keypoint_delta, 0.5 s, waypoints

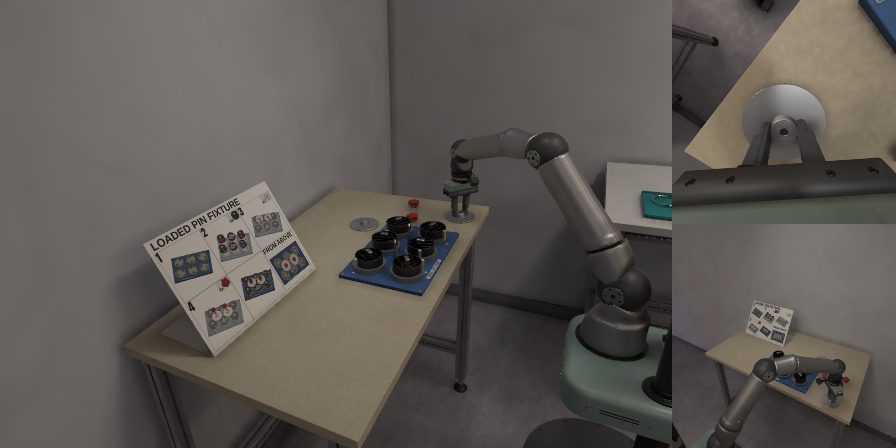R 384 679 1450, 0 100 0, -95 0 -32, 30. Base. Camera 699, -3 43 90, 100 8 0

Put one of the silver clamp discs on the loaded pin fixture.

R496482495472499493528499512 B501500500
